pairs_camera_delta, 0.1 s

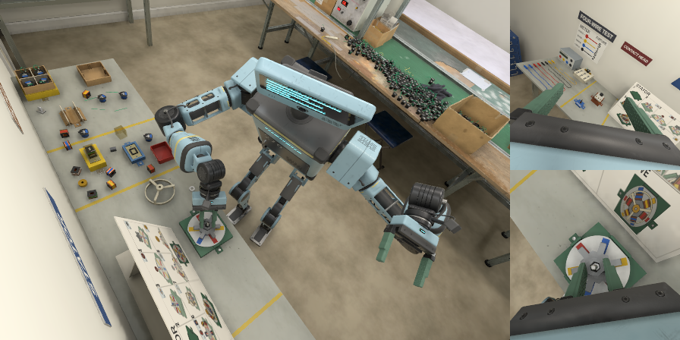R -168 191 962, -13 90 42, -96 0 -29, 30. L 355 243 662, -50 81 -31, -82 -55 -12, 110. Base. Camera 968, 23 -56 -79

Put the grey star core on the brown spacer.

R: position x=+0 y=+1 z=+1 rotation rx=-0.1 ry=+0.0 rz=+0.0 grip=+10 | L: position x=+0 y=+0 z=+0 | base forward=+0 left=+0 turn_left=+0.0
